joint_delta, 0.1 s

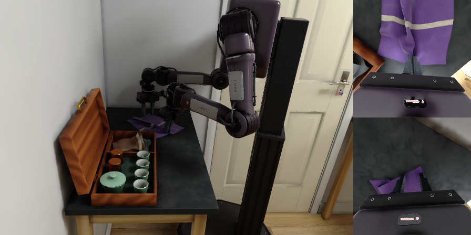R joints 13 -4 -17 79 -6 -93 63, 502 -85 17, 0 -1 -100, -64 -77 1, 37. L joints -17 14 -27 115 -26 -79 27, 340 62 30, 21 -12 -97, -50 -87 0, 3. Torso joints 835. Base. Camera -9 1132 600, 25 -87 -41, -95 -30 6

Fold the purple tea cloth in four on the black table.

R498501500500500502499500 L500500500500500500500501 B500500500
